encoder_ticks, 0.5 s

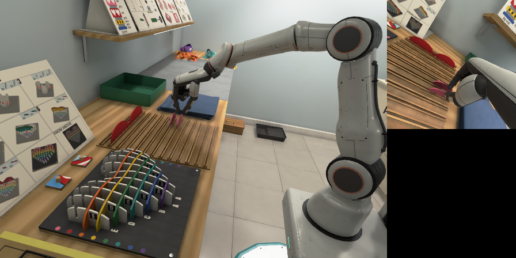R joints 35 16 97 28 43 -71, 651 -278 901, 9 1 -100, 100 -1 9, 0, tips 22 51 177, 23 81 178, 9 62 105, -14 57 94, -31 56 84. Torso joints 354. Base. Camera 408 641 1302, 17 -87 -46, -96 -25 12
2442,2228,3154,2369,2538,1241,0,22,51,177,23,81,178,9,62,105,-14,57,94,-31,56,84,354,0,0,2048

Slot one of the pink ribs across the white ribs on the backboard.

2438,2225,3160,2370,2530,1245,0,22,51,177,23,81,178,9,62,105,-14,57,93,-30,56,84,354,0,0,2048
